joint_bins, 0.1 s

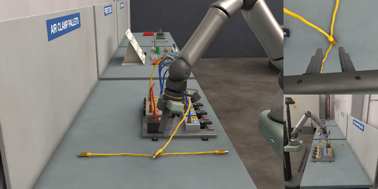R joints 1 30 23 111 -24 29 -161, 548 163 94, 24 8 -97, -32 95 0, 32. Torso joints 486. Base. Camera 587 1189 552, 3 -95 -30, -100 -3 -2

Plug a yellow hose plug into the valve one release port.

128 129 128 128 127 128 128 74 128 128 128 128
